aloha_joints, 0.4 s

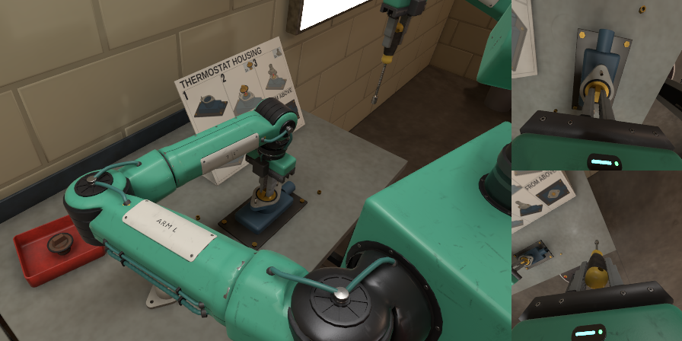R joints 118 62 -91 97 107 -111 -141, 539 -396 362, 0 0 -100, -1 -100 0, 33. L joints 81 24 -85 112 -98 94 12, 479 22 91, 0 0 -100, -97 -25 0, 9. Torso joints 596. Base. Camera -11 444 738, 58 -46 -67, -57 -82 6
[1.409, 0.412, -1.487, 1.955, -1.709, 1.639, 0.215, 0.08, 2.058, 1.074, -1.591, 1.691, 1.864, -1.943, -2.456, 0.30, 0.596, 0.000, 0.000, 0.000]

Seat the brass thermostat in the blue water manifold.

[1.410, 0.411, -1.486, 1.963, -1.709, 1.641, 0.224, 0.00, 2.059, 1.075, -1.590, 1.693, 1.865, -1.944, -2.455, 0.21, 0.596, 0.000, 0.000, 0.000]
